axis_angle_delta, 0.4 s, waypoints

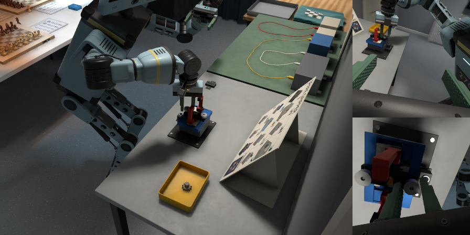R 487 -369 107, 0 0 -100, -100 -10 0, 29. L 462 67 261, -27 -94 -21, -96 27 4, 110. Base. Camera 610 -1293 870, -13 74 -66, 98 18 0

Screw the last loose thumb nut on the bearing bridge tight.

right position: 0.0 0.0 -0.1; rotation: 0.00 0.00 1.00 52.3
base: 0.0 0.0 0.0
